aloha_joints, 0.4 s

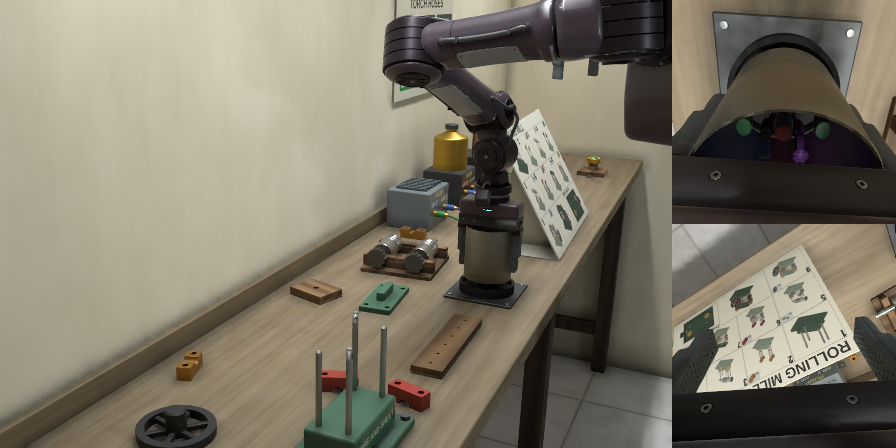R joints 144 40 -128 110 -78 36 150, 449 -213 398, 0 0 -100, 0 100 0, 110. L joints 81 28 -113 103 -65 -14 97, 389 94 64, 0 0 -100, 92 40 0, 89. Torso joints 818. Base. Camera -541 1198 554, 75 -59 -28, -62 -79 1
[1.418, 0.489, -1.976, 1.805, -1.133, -0.241, 1.701, 0.80, 2.507, 0.703, -2.229, 1.920, -1.367, 0.634, 2.620, 1.00, 0.818, 0.000, 0.000, 0.000]

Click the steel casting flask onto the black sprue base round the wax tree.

[1.389, 0.474, -2.000, 1.765, -1.091, -0.259, 1.675, 0.71, 2.508, 0.703, -2.228, 1.920, -1.367, 0.635, 2.619, 1.00, 0.818, 0.000, 0.000, 0.000]
